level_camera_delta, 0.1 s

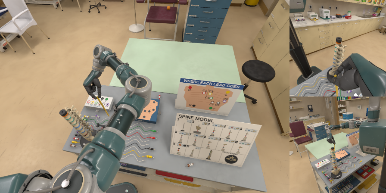R -280 612 443, 19 87 -46, -91 -2 -41, 0, tips 16 36 125, 16 56 126, 6 44 68, -10 41 61, -22 40 55. Base. Camera 969, -4 82 58, 100 5 0

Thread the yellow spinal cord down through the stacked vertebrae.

R500490501490522496500t501505499i501495498m500500500r500500500l500500500
